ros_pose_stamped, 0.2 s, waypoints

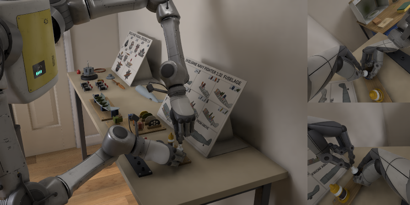R 546 48 31, 52 69 -50, 80 -60 0, 10, tips 15 31 135, 17 68 136, 6 47 80, -11 43 71. L 550 53 83, 1 0 -100, -43 90 0, 0, tips 17 -40 134, 18 -58 135, 6 -48 74, -11 -44 65. Base. Camera 561 -901 597, -10 92 -37, 100 10 -2
right_pose: {position: {x: 0.5461, y: 0.0477, z: 0.0309}, orientation: {x: -0.775, y: -0.387, z: -0.446, w: 0.224}}
right_gripper: {position: 0.0103}
right_thumb: {thumb_x: 0.0153, thumb_y: 0.0310, thumb_z: 0.1348}
right_index: {index_x: 0.0166, index_y: 0.0683, index_z: 0.1363}
right_middle: {middle_x: 0.0065, middle_y: 0.0467, middle_z: 0.0799}
right_ring: {ring_x: -0.0108, ring_y: 0.0435, ring_z: 0.0714}
left_pose: {position: {x: 0.5497, y: 0.0535, z: 0.0833}, orientation: {x: -0.220, y: 0.975, z: 0.001, w: 0.004}}
left_gripper: {position: 0.0000}
left_thumb: {thumb_x: 0.0168, thumb_y: -0.0399, thumb_z: 0.1339}
left_index: {index_x: 0.0179, index_y: -0.0583, index_z: 0.1353}
left_middle: {middle_x: 0.0065, middle_y: -0.0477, middle_z: 0.0736}
left_ring: {ring_x: -0.0107, ring_y: -0.0443, ring_z: 0.0654}
base: {forward: 0.0000, left: 0.0000, turn_left: 0.000}

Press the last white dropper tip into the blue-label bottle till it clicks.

right_pose: {position: {x: 0.5470, y: 0.0480, z: 0.0291}, orientation: {x: -0.775, y: -0.387, z: -0.446, w: 0.224}}
right_gripper: {position: 0.0000}
right_thumb: {thumb_x: 0.0163, thumb_y: 0.0480, thumb_z: 0.1298}
right_index: {index_x: 0.0186, index_y: 0.0523, index_z: 0.1303}
right_middle: {middle_x: 0.0065, middle_y: 0.0467, middle_z: 0.0769}
right_ring: {ring_x: -0.0108, ring_y: 0.0435, ring_z: 0.0684}
left_pose: {position: {x: 0.5499, y: 0.0536, z: 0.0832}, orientation: {x: -0.220, y: 0.975, z: 0.001, w: 0.004}}
left_gripper: {position: 0.0003}
left_thumb: {thumb_x: 0.0166, thumb_y: -0.0432, thumb_z: 0.1327}
left_index: {index_x: 0.0176, index_y: -0.0542, index_z: 0.1343}
left_middle: {middle_x: 0.0064, middle_y: -0.0476, middle_z: 0.0734}
left_ring: {ring_x: -0.0107, ring_y: -0.0443, ring_z: 0.0653}
base: {forward: 0.0000, left: -0.0001, turn_left: 0.000}
